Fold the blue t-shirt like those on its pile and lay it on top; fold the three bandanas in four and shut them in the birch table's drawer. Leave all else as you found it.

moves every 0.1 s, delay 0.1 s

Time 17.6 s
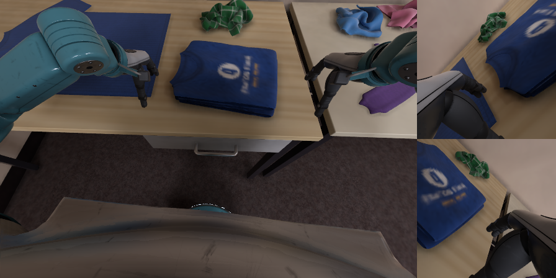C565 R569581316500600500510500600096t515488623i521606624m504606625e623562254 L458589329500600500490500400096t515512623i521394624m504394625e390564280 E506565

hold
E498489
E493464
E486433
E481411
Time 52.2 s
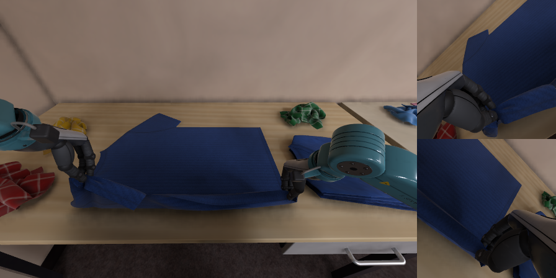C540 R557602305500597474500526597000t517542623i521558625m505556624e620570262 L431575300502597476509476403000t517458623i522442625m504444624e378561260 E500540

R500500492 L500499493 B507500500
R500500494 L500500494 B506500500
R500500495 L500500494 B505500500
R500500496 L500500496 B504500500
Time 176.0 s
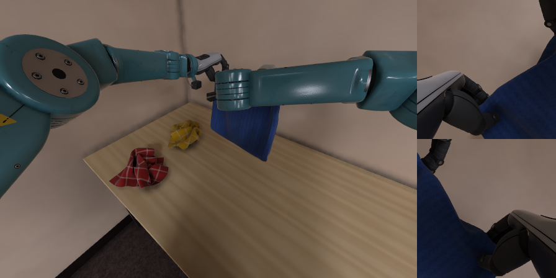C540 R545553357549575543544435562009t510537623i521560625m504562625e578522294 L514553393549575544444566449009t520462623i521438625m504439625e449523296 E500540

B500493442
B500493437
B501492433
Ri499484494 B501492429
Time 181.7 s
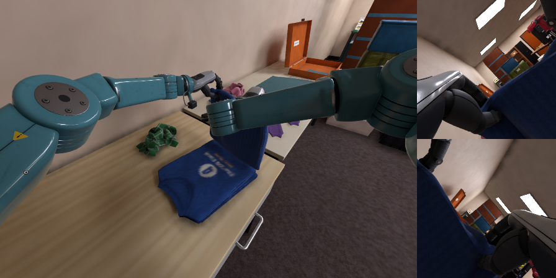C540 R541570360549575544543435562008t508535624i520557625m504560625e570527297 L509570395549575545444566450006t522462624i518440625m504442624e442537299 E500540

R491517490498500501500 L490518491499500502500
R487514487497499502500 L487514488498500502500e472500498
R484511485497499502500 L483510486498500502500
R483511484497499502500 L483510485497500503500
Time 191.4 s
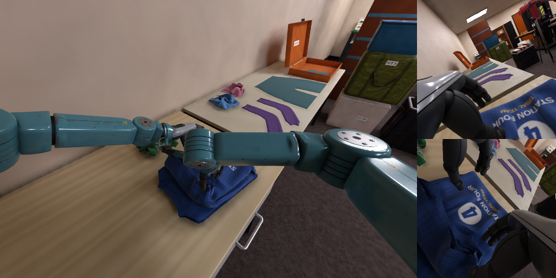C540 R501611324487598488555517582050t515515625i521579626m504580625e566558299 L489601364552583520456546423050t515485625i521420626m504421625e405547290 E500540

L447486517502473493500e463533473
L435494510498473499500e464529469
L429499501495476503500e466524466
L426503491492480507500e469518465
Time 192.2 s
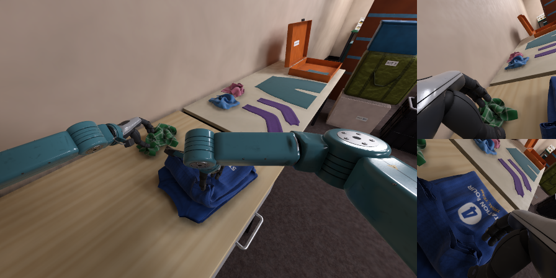C540 R501611324487598488555517582050t515515625i521579626m504580625e566558299 L437600361526592530501531405050t515485625i521420626m504421625e378562263 E500540

L455499460486501512500e482496469
L463497461486503511500e486494474
L470496464488504510500e489493478
L477496469490505509500e492493483
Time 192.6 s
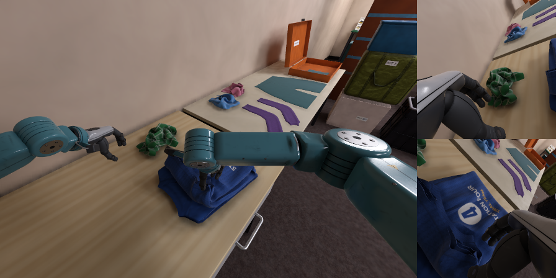C540 R501611324487598488555517582050t515515625i521579626m504580625e566558299 L418599343510599512496512401050t515485625i521420626m504421625e372560251 E500540

L483495475492505507500e494494486
L489496481494504505500e496495491
L494498489496502503500e498497495
L498499496498501502500
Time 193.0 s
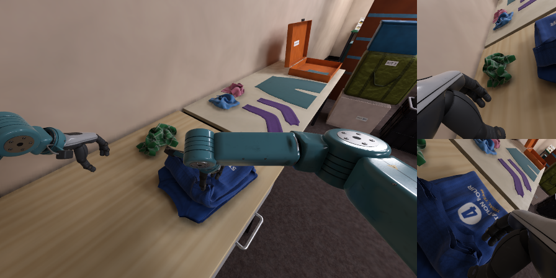C540 R501611324487598488555517582050t515515625i521579626m504580625e566558299 L411598333501600501489501401050t515485625i521420626m504421625e370557246 E500540

hold
L500500500
hold
hold
R499500502501497500500t500498500i500501500m500501501
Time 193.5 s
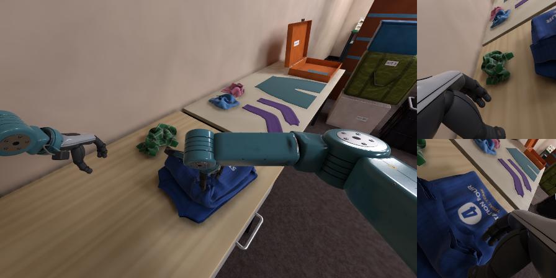C540 R501612324487598488554517582050t515515625i521579626m504580625e566558299 L410598332500600500489500401050t515485625i521420626m504421625e370558246 E500540

R499499505501494500500t500497500i500502500m500502501
R500499508502490500500t500496500i500504500m500504500
R500498511502488501500t500498500i500502500m500501500
R500498512502486501500t500495500i500505500m500505500
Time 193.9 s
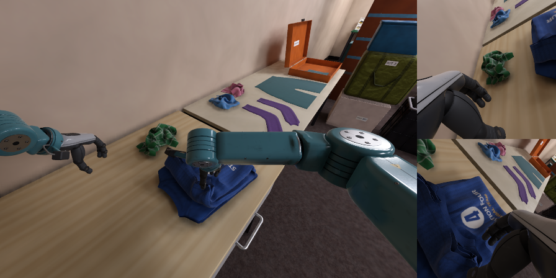C540 R501611327488599489543515589056t515511625i521582626m504583626e568557299 L410598332500600500489500401050t515485625i521420626m504421625e370558246 E500540

R499498512503486501500t500497500i500502500m500502500
R500498512503486501500t500494500i500506500m500506500
R499498512503486501500t500497500i500502500m500502500
R499498512503486501500t500494500i500506500m500506500e510494500
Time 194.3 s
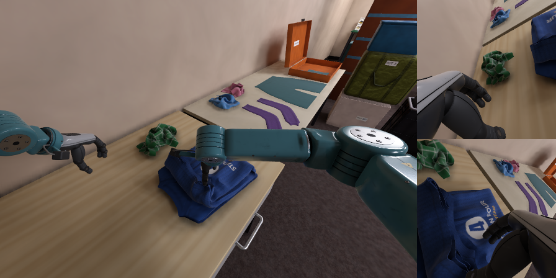C540 R501610332489599490524512596066t515507625i521587626m504587626e572556298 L411598332500600500489500401050t515485625i521420626m504421625e370558246 E500540

R499498512502486501500t500497500i500503500m500503500
R500498512502486501500t500493500i500507500m500507500
R500497512503486501500t500496500i500504500m500503500
R500498511503487501500t500494500i500506500m500506500
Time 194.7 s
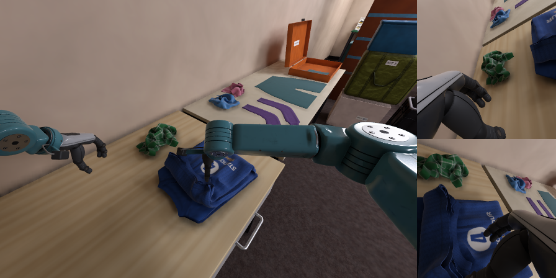C540 R501609337490599492504509600078t515500625i521593626m504593626e576554298 L411597332500600500489500401050t515485625i521420626m504421625e370557246 E500540

R499499512502487502500
R499502512501486503500t500496500i500504500m500505500
R500504511501486503500t500496500i500503500m500504500
R500505510501486503500
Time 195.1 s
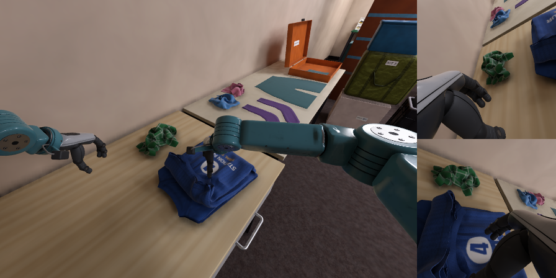C540 R500610342488599492481506598090t515494625i522599626m504599626e579555297 L411597332500600500489500401050t515485625i521420626m504421625e370557246 E500540

R500504510500486504500t500497500i500503500m500503500
R500504511500486504500
R500505511500487504500t501498499i500503499m500503499e503501499
R499505511500487503500
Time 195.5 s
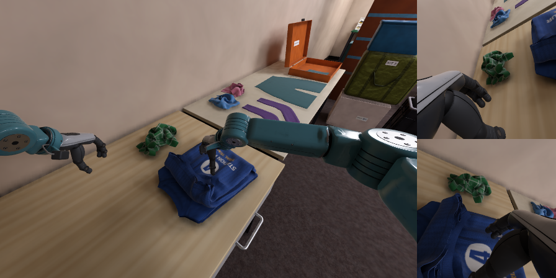C540 R500612346486598489464505593094t515492624i522602626m504601626e582556296 L410597332500600500489500401050t515485625i521420626m504421625e370557246 E500540

R499504511500486503500t500497499i500502499m500503499
R499505510500486504500m500502500
R500505511500486504500t500499500m500501500
R500505511501486503500t500498500i499502500m500502501
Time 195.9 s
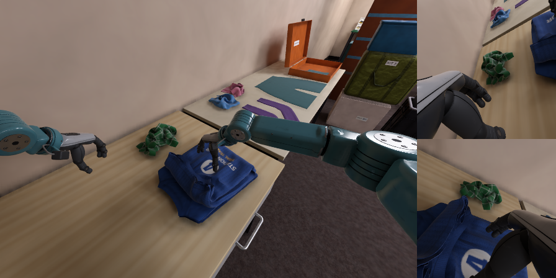C540 R500614351483597485443503582096t515490623i522604625m504604625e581558296 L410598332500600500489500401050t515485625i521420626m504421625e370558246 E500540

R500505511501487503500t500500501i499500500m500500501
R499509508501490503500t500498499i500502499m500502500
R500514505500494502500t500499500i500501500
R500514502500497501500
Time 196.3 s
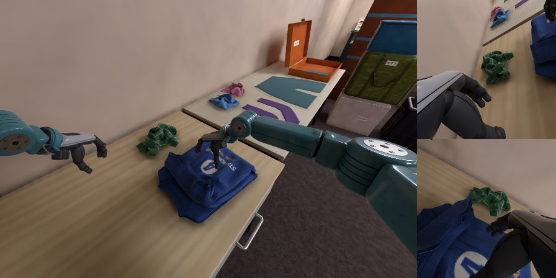C540 R500618354482597484433500575096t515488623i521606624m504606625e578562296 L411598332500600500489500401050t515485625i521420626m504421625e370558246 E500540

R500512500
R500507500
hold
hold
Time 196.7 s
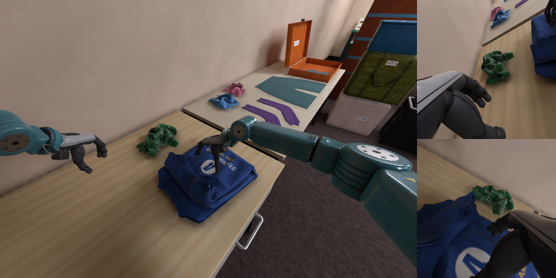C540 R499621354482597484433500574096t515488623i521606624m504606625e577564296 L411598332500600500489500401050t515485625i521420626m504421625e370558246 E500540

hold
R499502499501500499500
R498505498503500497500
R497509497504500496500
R496511496505500496500
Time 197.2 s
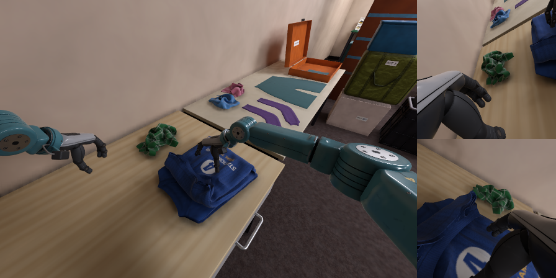C540 R499622354484598486433500574096t515488623i521606624m504606625e577564296 L411598332500600500489500401050t515485625i521420626m504421625e370558246 E500540

R494511494504500496500e497498501
R493509493503500497500
R491505493
R491504492
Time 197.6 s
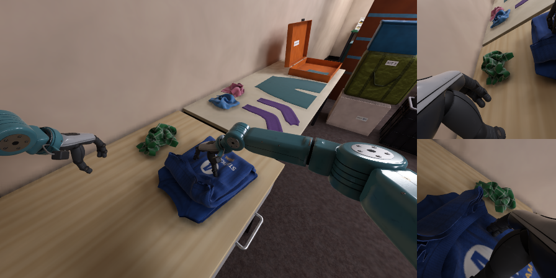C540 R497626351489599492433499574096t515488623i521606624m504607625e576564296 L411598332500600500489500401050t515485625i521420626m504421625e370558246 E500540

R490502491
R490501490
R490500490
R490500491
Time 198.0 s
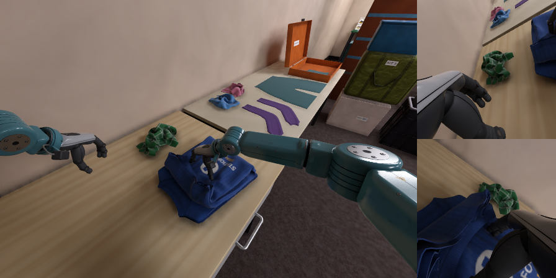C540 R493627348489599492433499574096t515488623i521606624m504607625e574565296 L411598332500600500489500401050t515485625i521420626m504421625e370558246 E500540

R490500491
R490499491
R490497491498500501500m501499500
R491495492498500502500
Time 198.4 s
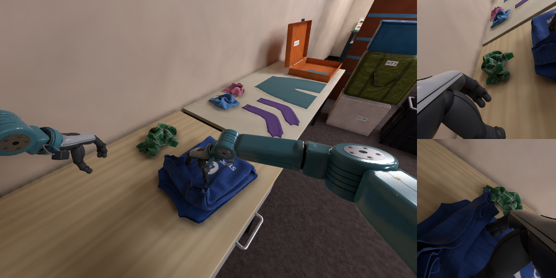C540 R488626344489599491433499574096t515488623i521606624m504607625e573565296 L411598332500600500489500401050t515485625i521420626m504421625e370558246 E500540

R491494492497500503500
R491494492497500503500
R491495492498500502500m499500500
R491495492499500502500
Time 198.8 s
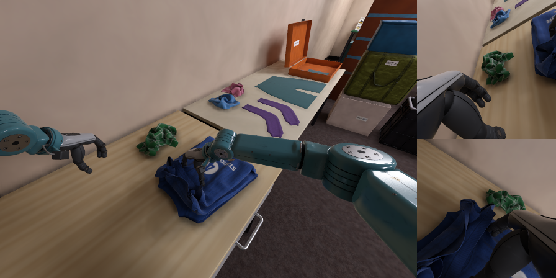C540 R484624340485598487433499574096t515488623i521606624m505606625e572565296 L411598332500600500489500401050t515485625i521420626m504421625e370558246 E500540

R490496492
R490496492e496496502
R490496491
R490496491
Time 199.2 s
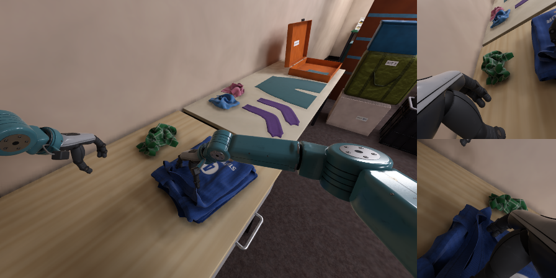C540 R480622337484598487433499574096t515488623i521606624m504606625e571564297 L411598332500600500489500401050t515485625i521420626m504421625e370558246 E500540

R490497491
R490498491501500499500
R490500491501500498500
R490502491502500498500
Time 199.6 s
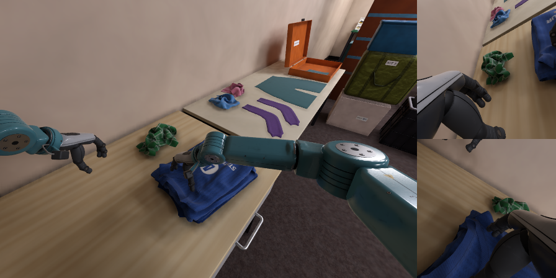C540 R476621333485598488433499574096t515488623i521606624m504606625e568564297 L411597332500600500489500401050t515485625i521420626m504421625e370557246 E500540

R490503491502500498500
R490503491502500498500
R490503491502500497500
R489504490503500497500
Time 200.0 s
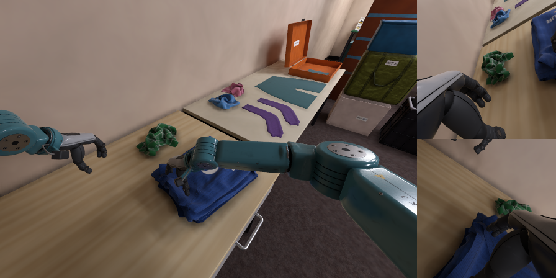C540 R472622329488599490433499574096t515488623i521606624m504606625e564564297 L410597332500600500489500401050t515485625i521420626m504421625e370557246 E500540

R490505490504500496500
R490505490504500495500
R490505491504500494500
R489505491505500495500
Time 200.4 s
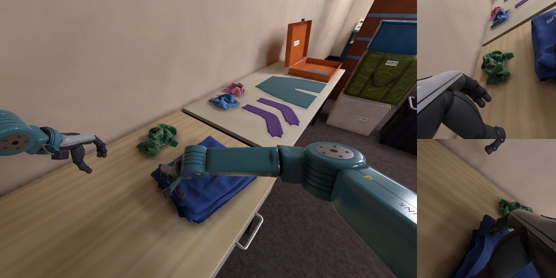C540 R468624325494600496433499574096t515488623i521606624m504606625e558565297 L410597332500600500489500401050t515485625i521420626m504421625e370558246 E500540

R490504491504500496500
R490503491503500497500
R490500491
R491498492
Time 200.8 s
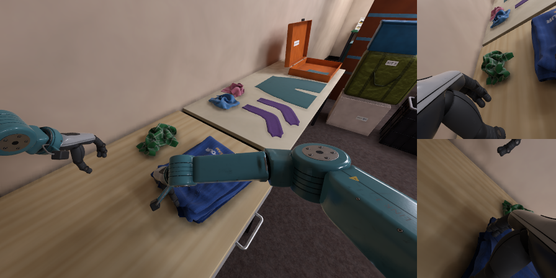C540 R464626322499600501433499574096t515488623i521606624m504606625e553566296 L411597332500600500489500401050t515485625i521420626m504421625e370558246 E500540

R494494494e496503498
R495490496e498503498
R496487496
R496487496
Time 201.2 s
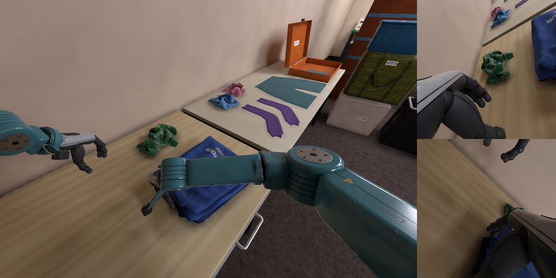C540 R461623320499600501433499574096t515488623i521606624m504606625e551566296 L410598332500600500489500401050t515485625i521420626m504421625e370558246 E500540

R497489497
R498493498
R499497499
R499499500
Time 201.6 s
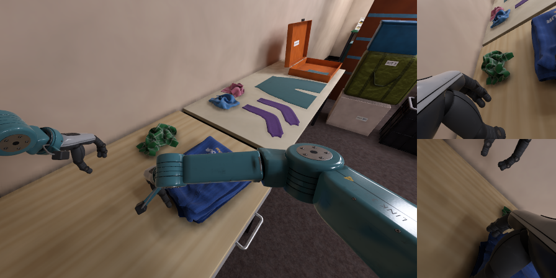C540 R460619318499600501433499574096t515488623i521606624m504606625e550565296 L411598332500600500489500401050t515485625i521420626m504421625e370558246 E500540

hold
hold
hold
R507495500500502500500
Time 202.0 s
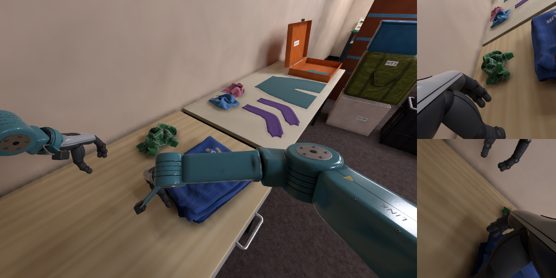C540 R460619319499600501433499574096t515488623i521606624m504606625e550565296 L411598332500600500489500401050t515485625i521420626m504421625e370558246 E500540

R515489500500505500500
R524482501499509500500
R530478501499511500500
R533476501499512500500
